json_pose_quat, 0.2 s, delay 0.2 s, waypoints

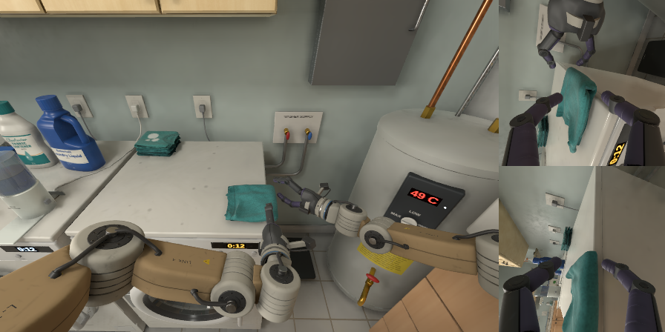R 614 -133 33, 73 67 -15, 3 -25 -97, 57, tips 0 -37 146, 0 36 146. L 475 -92 42, 92 -14 -38, -40 -25 -88, 55, tips 0 36 146, 0 -35 147. Base. Head -3 36. Camera 113 -6 492, 81 -4 -58, -5 -100 0
{"right": {"position": [0.614, -0.133, 0.033], "rotation": [0.566, -0.723, 0.232, -0.322], "gripper": 0.057, "thumb": [0.000, -0.037, 0.146], "index": [0.000, 0.036, 0.146]}, "left": {"position": [0.475, -0.092, 0.042], "rotation": [0.295, -0.632, 0.539, -0.473], "gripper": 0.055, "thumb": [0.000, 0.036, 0.146], "index": [0.000, -0.035, 0.147]}, "base": [0.000, 0.000, 0.000], "head": [-0.050, 0.621]}

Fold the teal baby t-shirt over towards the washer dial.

{"right": {"position": [0.614, -0.132, 0.024], "rotation": [0.579, -0.710, 0.239, -0.322], "index": [0.000, 0.037, 0.146]}, "left": {"position": [0.479, -0.092, 0.029], "rotation": [0.302, -0.621, 0.548, -0.472]}}
